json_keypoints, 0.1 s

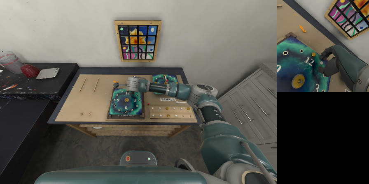R 553 40 871, 0 0 -100, 100 0 0, 28, tips 15 24 124, 24 65 125, 7 69 125, -10 41 59, -22 40 53. Base. Head 0 54. Camera 127 -2 1442, 59 0 -81, 0 -100 0
{"arm": {"points": [552.7, 39.9, 990.5, 528.7, 39.9, 870.5, 576.9, 39.9, 870.5], "thumb": [15.0, 24.0, 124.1], "index": [24.4, 65.3, 124.7], "middle": [6.6, 69.2, 125.1], "ring": [-9.9, 41.4, 58.8], "little": [-21.7, 39.7, 53.2]}, "base": [0.0, 0.0, 0.000], "head": [0.002, 0.942]}

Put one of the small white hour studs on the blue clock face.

{"arm": {"points": [552.7, 40.0, 998.0, 525.1, 40.0, 878.0, 580.6, 40.1, 878.1], "thumb": [15.0, 20.1, 124.1], "index": [23.4, 68.3, 125.7], "middle": [6.6, 71.2, 125.1], "ring": [-9.9, 41.1, 61.0], "little": [-20.7, 38.7, 58.2]}, "base": [0.0, 0.1, 0.000], "head": [0.001, 0.941]}
